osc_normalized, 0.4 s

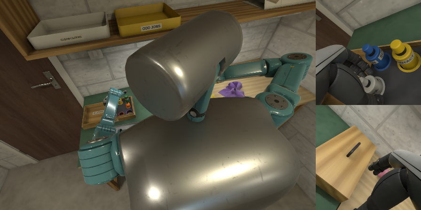R 430 -240 1004, 0 0 -100, 100 0 0, 96, tips 15 -12 123, 21 106 124, 4 106 125. L 617 302 846, -1 0 -100, -71 -71 1, 42, tips 15 -18 124, 21 -75 125, 4 -76 126. Base. Camera -124 124 1609, 65 -14 -75, -27 -96 -6

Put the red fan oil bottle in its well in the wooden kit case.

[0.000, 0.000, 0.000, 0.000, 0.000, 0.000, -1.00, 0.000, 0.000, 0.000, 0.000, 0.000, 0.000, 0.000, 0.000, 0.000, -0.013, -0.008, 0.256, 0.000, 0.000, 0.000, 0.11, 0.000, 0.000, 0.000, 0.000, -0.006, 0.000, 0.000, -0.006, 0.000, 0.000, 0.000, 0.000]
